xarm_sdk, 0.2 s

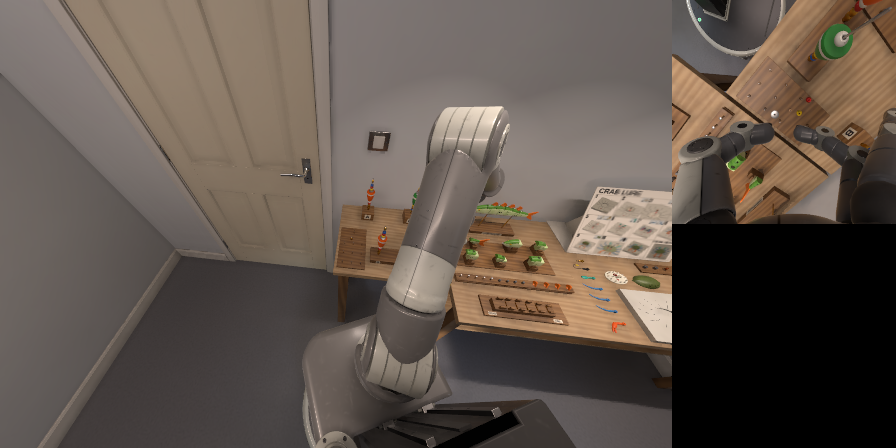R 397 -409 156, 1 15 -99, 96 26 5, 23, tips 0 -24 157, 30 125 157, 0 22 160, -30 125 157. Camera 13 134 871, 61 -18 -77, -29 -96 0
arm.set_servo_cartesian([396.7, -409.3, 156.1, 177.2, -8.0, 105.7])
arm.set_gripper_position(128)
arm.move_thumb(0.0, -24.2, 157.5)
arm.move_index(30.3, 124.9, 156.8)
arm.move_middle(0.0, 21.9, 160.0)
arm.move_ring(-30.3, 124.9, 156.7)

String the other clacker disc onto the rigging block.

arm.set_servo_cartesian([392.7, -425.9, 117.9, 176.9, -8.4, 108.3])
arm.set_gripper_position(130)
arm.move_thumb(0.0, -24.6, 157.7)
arm.move_index(30.3, 125.0, 157.0)
arm.move_middle(0.0, 22.2, 160.1)
arm.move_ring(-30.3, 124.7, 156.5)
